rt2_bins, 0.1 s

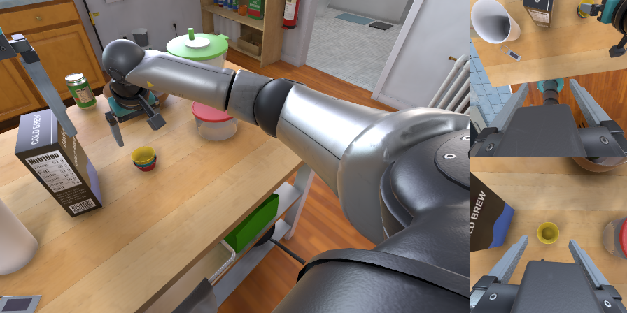R 575 -188 139, 39 -1 -92, -3 -100 0, 80. L 400 -16 332, 0 0 -100, 0 -100 0, 80. Camera 70 -54 531, 52 -47 -71, -67 -74 0

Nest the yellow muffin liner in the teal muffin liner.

0 126 128 132 128 128 128 0 128 128 128 128 128 128 0
